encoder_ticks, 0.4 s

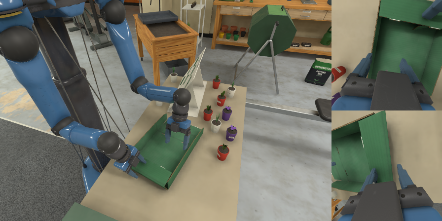R joints 2 -4 115 18 -99 2, 445 -159 871, 20 29 -93, 5 -96 -29, 58. L joints -15 17 95 18 -101 -69, 529 21 898, 8 -34 -94, -100 -2 -8, 80. Torso joints 692. Base. Camera 792 -465 1573, -41 64 -65, 85 52 -3
2066,2002,3362,2249,919,2071,58,1875,2236,3128,2258,902,1264,80,692,0,0,2048

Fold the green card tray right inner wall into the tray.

2059,2001,3349,2229,933,2070,57,1824,2071,3340,2245,879,1318,80,692,0,0,2048
